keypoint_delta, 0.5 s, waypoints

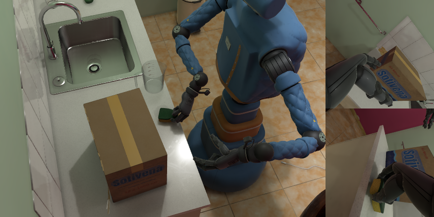R 58 1571 1025, -65 76 -2, -7 -8 -99, 34, tips 16 19 125, 26 69 126, 6 70 126, -13 40 67. L 162 1303 697, -70 25 67, 57 -37 74, 95, tips 17 9 123, 29 -101 125, 6 -103 124, -13 -40 67. Camera 1601, 0 83 56, 100 0 0

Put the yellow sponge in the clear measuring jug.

R425305552602549487571546525t501509499i499496499m500495499r500500500 L500500500498502496503498503i500499500r500500499
